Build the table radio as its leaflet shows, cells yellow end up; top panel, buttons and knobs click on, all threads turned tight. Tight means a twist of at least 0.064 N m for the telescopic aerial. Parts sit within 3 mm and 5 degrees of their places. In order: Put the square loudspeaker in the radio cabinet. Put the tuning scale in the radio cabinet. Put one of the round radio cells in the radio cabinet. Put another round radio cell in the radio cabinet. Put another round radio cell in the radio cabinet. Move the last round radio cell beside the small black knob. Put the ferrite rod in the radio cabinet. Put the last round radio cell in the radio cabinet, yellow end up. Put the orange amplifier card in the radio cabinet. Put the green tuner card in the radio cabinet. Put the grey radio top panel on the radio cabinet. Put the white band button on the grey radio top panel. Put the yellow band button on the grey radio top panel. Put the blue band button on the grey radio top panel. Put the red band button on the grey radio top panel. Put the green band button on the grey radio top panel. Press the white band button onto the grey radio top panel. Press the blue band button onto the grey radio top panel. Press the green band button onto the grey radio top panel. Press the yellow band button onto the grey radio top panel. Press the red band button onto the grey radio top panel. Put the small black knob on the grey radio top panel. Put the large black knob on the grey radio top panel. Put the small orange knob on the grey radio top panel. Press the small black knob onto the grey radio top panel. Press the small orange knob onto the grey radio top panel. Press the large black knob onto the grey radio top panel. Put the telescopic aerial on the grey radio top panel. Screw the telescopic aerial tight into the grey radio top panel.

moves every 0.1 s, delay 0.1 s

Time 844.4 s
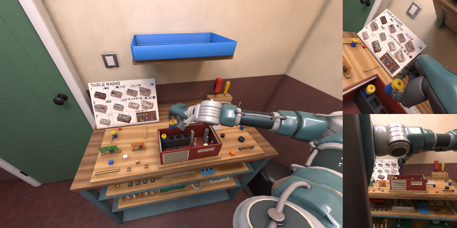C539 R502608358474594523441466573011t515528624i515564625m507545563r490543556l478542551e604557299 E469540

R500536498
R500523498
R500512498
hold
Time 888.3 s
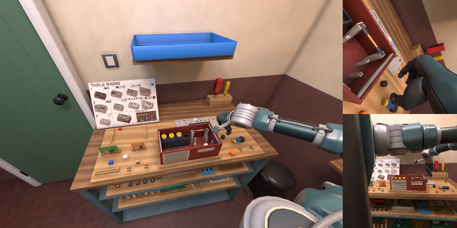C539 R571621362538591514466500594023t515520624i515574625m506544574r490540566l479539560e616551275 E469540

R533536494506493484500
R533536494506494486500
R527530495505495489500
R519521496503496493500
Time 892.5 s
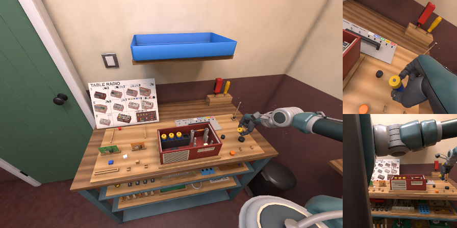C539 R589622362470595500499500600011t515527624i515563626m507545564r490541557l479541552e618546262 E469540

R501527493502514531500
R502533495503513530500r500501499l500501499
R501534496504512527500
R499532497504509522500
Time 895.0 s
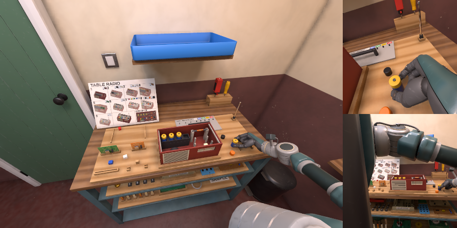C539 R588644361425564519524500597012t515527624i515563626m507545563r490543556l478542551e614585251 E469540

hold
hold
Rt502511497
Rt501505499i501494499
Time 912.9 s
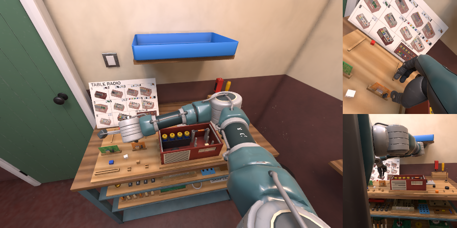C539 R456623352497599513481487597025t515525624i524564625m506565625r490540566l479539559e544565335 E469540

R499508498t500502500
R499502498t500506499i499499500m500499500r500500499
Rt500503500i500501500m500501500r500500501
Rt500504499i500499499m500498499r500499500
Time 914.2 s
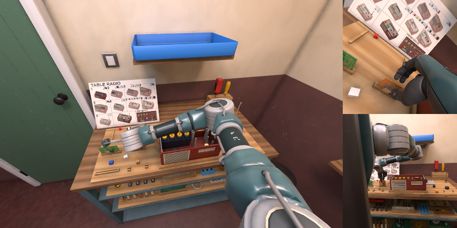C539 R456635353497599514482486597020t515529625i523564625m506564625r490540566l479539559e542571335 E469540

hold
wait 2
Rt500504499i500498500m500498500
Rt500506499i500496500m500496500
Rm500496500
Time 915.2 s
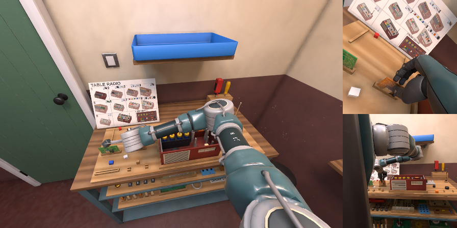C539 R456635353497599514482486597006t515536624i523557625m506558625r490540566l479539559e542571335 E469540

Rt500503500i500496500m500496500
Rt500503500i500496500m500496500
Rt499503500i500495500m500495500
Rt499500500i500499500m501500500
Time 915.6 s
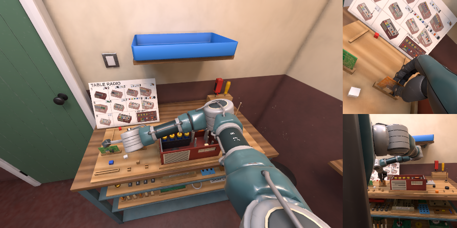C539 R456635353497599514482486597000t515538624i524553626m506553625r490540566l479539559e542571335 E469540

Rt502518493i498493496m500493496r500500498l500501499
Rt505534482i496485492m499486491r500500497l501500498
Rt507543472i495479488m498480487l501500497
R499497498t507540473r500500497l501501497
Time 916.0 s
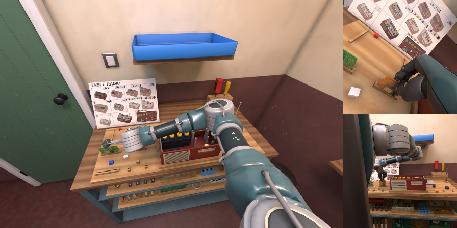C539 R456635353497599514482486597000t515542623i523553625m503552624r490540564l479539557e542571335 E469540

R499486498t507540474i495478488m501480487r500500497l501500497
R499472499r500500497l500500498
R500456499t507539475r500500497l500500498e504480502
R502446499500501499500e506472503
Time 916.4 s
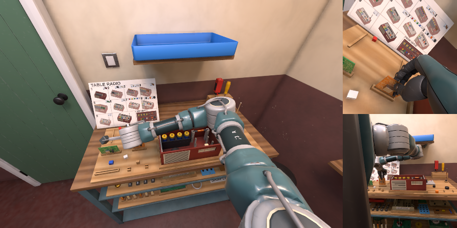C539 R456625353497599514482486597000t515542623i524552625m506553625r490540560l479539554e543567335 E469540

R507441499r500501497l500501498e508471501
R515444499499500498500e516474499
R529453501
R543466501499500499500r499501498l500501499
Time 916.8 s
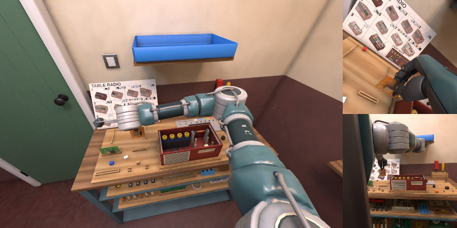C539 R462604354499599513482487597000t516542623i524552625m506552625r491541558l479540552e550557335 E469540

R553479503499500499500
R557491503499500498500
R558499503r500502499l500501499e558498474
R558502503500500498500
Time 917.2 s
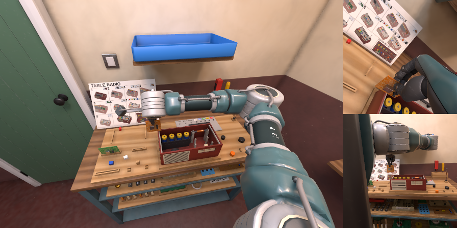C539 R485598356501599512482488598000t516542623i524552625m506552625r490542556l478542551e573554327 E469540

R559502503500500498500
R559502503500500498500
R559502503499501498500
R559502503499501498500
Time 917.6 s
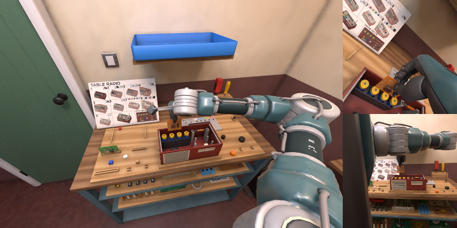C539 R509599358503599511482489598000t516542623i524552625m506552625r490543556l478542551e594555311 E469540

R558503503
R558507503500500498500
R553515503
R545524502
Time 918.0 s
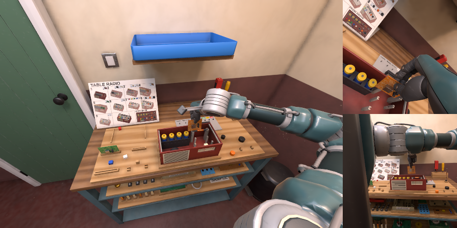C539 R533602360505599511482490598000t516542623i524552625m506552625r490543556l478542551e609556292 E469540

R528529501500500499500
R513527500
R502518499
R500509499e501503499
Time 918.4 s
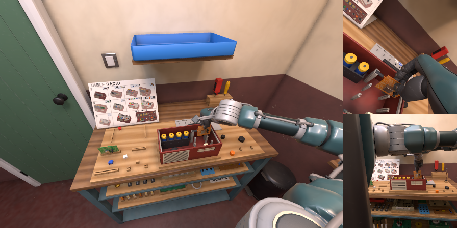C539 R541613360506599511482491598000t516542623i524552625m506552625r490543556l478542551e612556286 E469540

Re500503500
hold
hold
hold
R498501498504499500500
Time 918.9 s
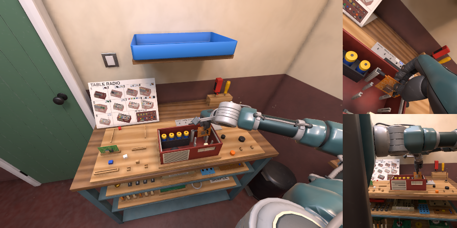C539 R541613360506599511482491598000t516542623i524552625m506552625r490543556l478542551e612556286 E469540

R498502497506498500500
R498504497505498500500
R499505498
R499505499
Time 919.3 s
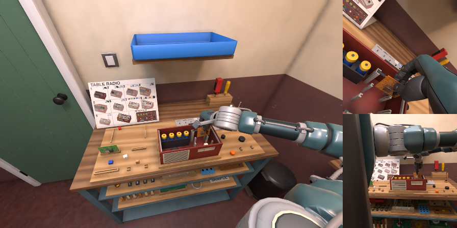C539 R540614360505598517480485597000t516542623i524552625m506552625r490543556l478542551e612556285 E469540

R499504499
R498503498
R497501498
R496500500
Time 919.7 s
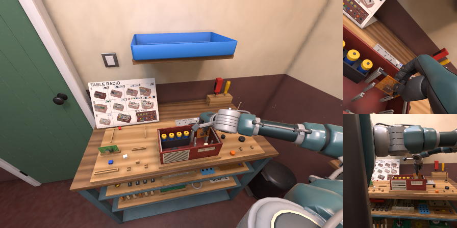C539 R540616360505598517480485597000t516542623i524552625m506552625r490543556l478542551e612556285 E469540

R497499502
R498499502
hold
R499499496
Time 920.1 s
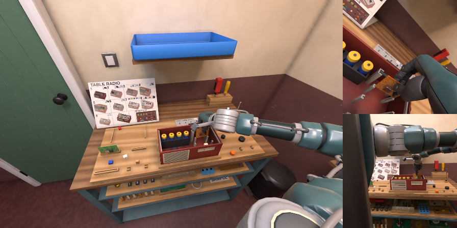C539 R539616361506598517480485597000t516542623i524552625m506552625r490543556l478542551e612556286 E469540

R499499493
R498499495
R498499499
R498500501
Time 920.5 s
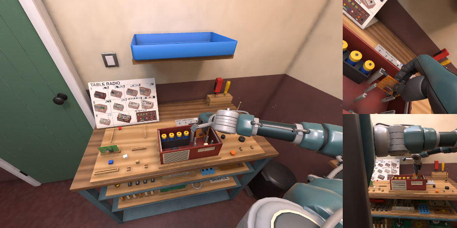C539 R539616360505598517480485597000t516542623i524553625m506552624r490543556l478542551e612556286 E469540

hold
R499499499
hold
R499499498500500501500
R500500498500501502500
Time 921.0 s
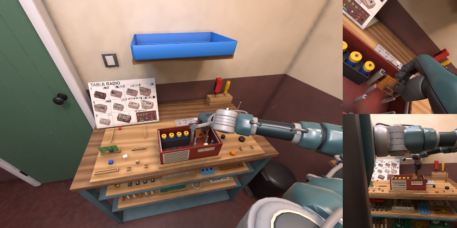C539 R538616360505598517480485597000t516542623i524552625m506552624r490543556l478542551e612556287 E469540

R501500498500503503500
R501500499500503503500
R501500499499501503500
R501500500500496502500
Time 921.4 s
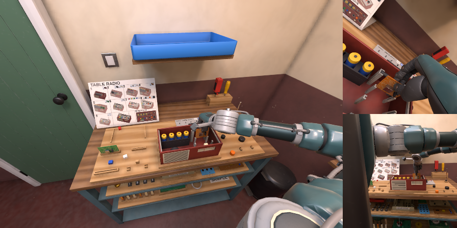C539 R539616360502599516483484597000t516542623i524552625m506552624r490543556l478542551e612556285 E469540

R500499501500493501500t506538475i494477487m498479486
R500499499500499502500
R501500497500506502500
R501501497500504502500
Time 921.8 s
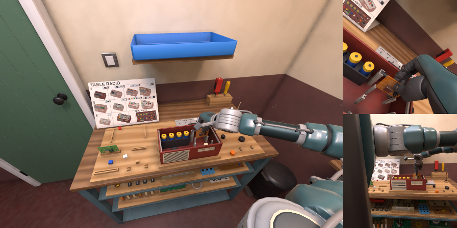C539 R539616360499599516481484597000t516542623i524552625m506552624r490543556l478542551e613555284 E469540

R501501500499498502500
R502503500499496502500
R501504500499498502500
R500503499
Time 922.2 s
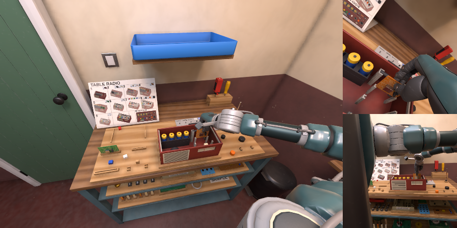C539 R540617361496599515480485597000t516542623i524552625m506552624r490543556l478542551e613555282 E469540

hold
hold
hold
R499507498
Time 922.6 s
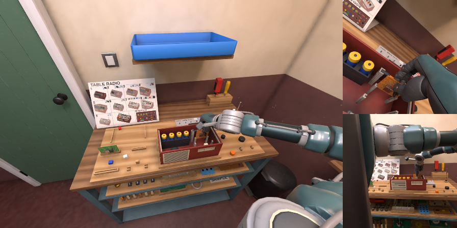C539 R540618361496599514480485597000t516542623i524552625m506552624r490543556l478542551e613555283 E469540

R499514499
R499518499
R499516499
R500511498
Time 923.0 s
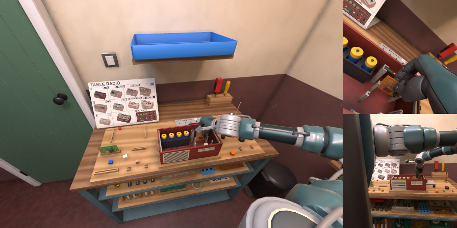C539 R540624361496599514480485597000t516542623i524552625m506552624r490543556l478542551e612555284 E469540

R500506498
hold
R499500499
hold
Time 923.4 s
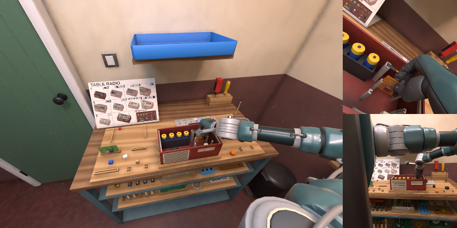C539 R540626361496599514480485597000t516542623i524552625m506552624r490543556l478542551e612555285 E469540

hold
Rt504530484i496482491m499484490
Rt501511496i498494498m500494497
Rt500499500i501500500m501500500
Rt501499500i501501500m501501500
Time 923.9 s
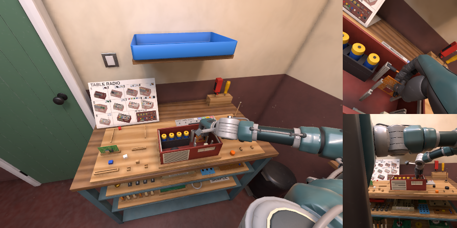C539 R540626361496599514480485597000t515541623i522553625m506553625r490543556l478542551e612555285 E469540

Rt500499500i501502500m500502500
Rt500499499i500502499m499502499
Rt500495500i500506500m500506500r500499501l500499501
Rt500492500i500506500m500507500r500499502l501497503
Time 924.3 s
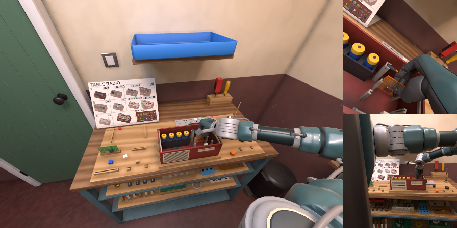C539 R540626361496599514481485597002t516539623i524556625m506555624r490543556l478542551e612555285 E469540

Rt500494501m500505501r500498506l501498505
Rr500499504l500499503
R499497499r500497504l500501504
R497487498r500499505l500499504
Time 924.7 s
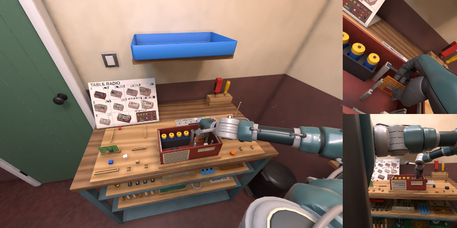C539 R540626361496599514481485597014t515532624i524561625m506561625r490541561l478540555e612555285 E469540

R492476498l501499504
R477470496r500501503
R460472494
R448482493r500500501
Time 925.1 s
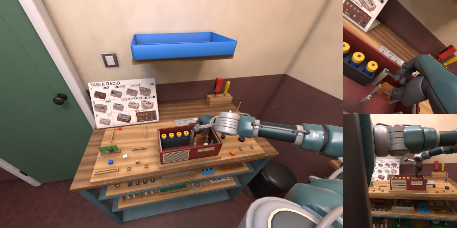C539 R534617360496599514481485597014t516532624i524561625m506561625r490540565l479539559e610556289 E469540

R442492494
R440498493e464502553
R440500492e458499552
R441499492500501500500e452498549
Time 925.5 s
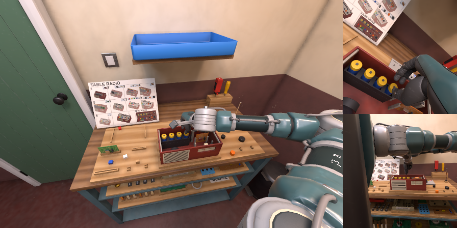C539 R511614357496599514481485597014t516532624i524561625m506561625r490540566l479539559e596558310 E469540

R442500491e449501544
R442499491e447501539
R441499492
R441499492500500500500
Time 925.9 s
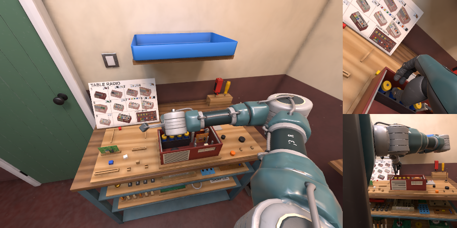C539 R487614354496599514481485597014t516532624i524561625m506561625r490540566l479539559e573557327 E469540

R441500492
R442500492499501500500e440500519
R442499492
R442498491
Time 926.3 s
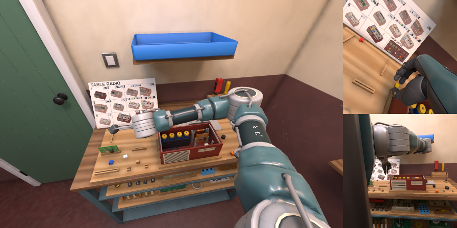C539 R463613351497599513482487597014t516532624i524561625m506561625r490540566l479539559e547557335 E469540

R442499491
R442501492e440503499
R442502492500500500500e441503495
R445510492e447507492
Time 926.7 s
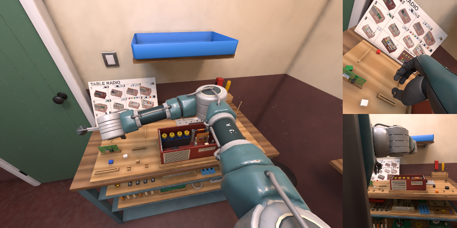C539 R439614348497599513482487598014t516532624i524561625m506561625r490540566l479539559e523560335 E469540

R453519493500500500500e454512490
R468522496
R483522497
R495516498
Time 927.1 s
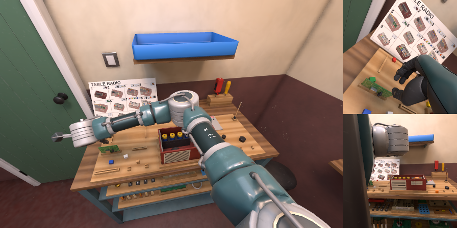C539 R423621346498599513483487598014t516532624i524561625m506561625r490540566l479539559e509564332 E469540

R499509499
R500503499
hold
hold
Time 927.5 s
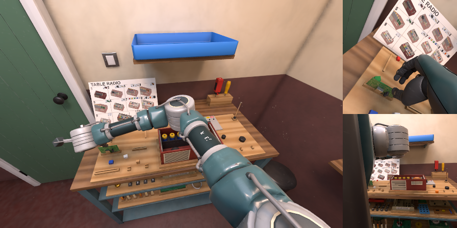C539 R422625346497599513483487598014t516532624i524561625m506561625r490540566l479539559e508566331 E469540

R500508499t499497500i500503500m500503500
R501517501501500500500
R501522502
R500519501
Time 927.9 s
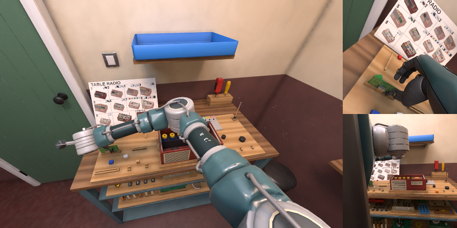C539 R422630347497599513482486598020t515529624i524564625m506564625r490540566l479539559e508569331 E469540

R500512500e497504498
R500507499
hold
hold
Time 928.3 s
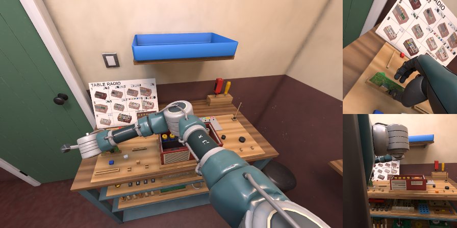C539 R422635347497599513483486597020t515529624i524564625m506564625r490540566l479539559e508571330 E469540

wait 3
R500499499
hold
R500499499
R500499499
hold
hold
Rt500504500i500496500m500495500
hold
